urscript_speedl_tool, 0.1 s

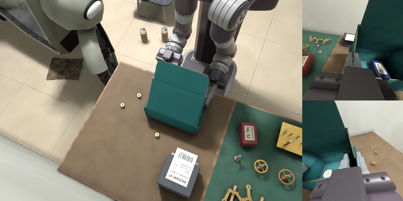R -41 806 455, -44 21 -88, -89 4 45, 26. L 125 816 363, -43 16 -89, -90 2 44, 6. Base. Camera 926, -8 91 42, 100 9 0

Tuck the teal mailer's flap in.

speedl(in_tool([0.090, 0.004, -0.089, 0.49, -0.31, -0.46]), a=5) # right
rq_move(185) # right
speedl(in_tool([0.001, -0.004, -0.002, 0.00, 0.00, 0.00]), a=5) # left
rq_move(255) # left
set_base([0.000, 0.000, 0.00])
